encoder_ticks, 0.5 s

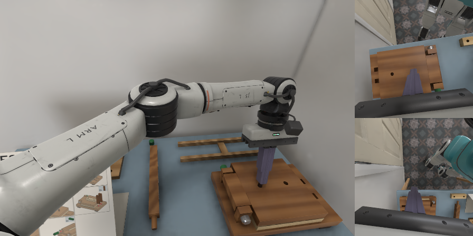R joints 125 60 -86 117 -58 112 -142, 325 -264 329, 1 0 -100, -42 91 -1, 0. L joints 92 -4 -95 42 -70 91 -100, 522 -40 118, -21 -15 -97, -56 83 -1, 0. Torso joints 362. Base. Camera 144 42 530, 73 38 -56, 47 -89 0
3470,2736,1070,3374,1392,3320,432,0,3091,2002,971,2527,1247,3078,910,0,362,0,0,2048

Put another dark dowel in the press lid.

3471,2734,1071,3371,1393,3322,432,0,3109,2013,980,2546,1254,3098,924,30,361,0,0,2048
